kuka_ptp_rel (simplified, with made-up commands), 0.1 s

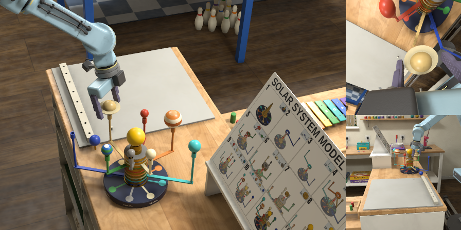R joints -20 26 -23 105 -11 48 36, 569 -5 193, 16 -16 -97, -76 -65 -2, 72. Torso joints 495. Base. Camera 239 -1226 1236, 29 70 -66, 94 -35 4

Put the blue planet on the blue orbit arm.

PTP_REL {A1 -0.22, A2 -0.81, A3 -0.21, A4 -1.00, A5 -0.92, A6 2.11, A7 -0.51}
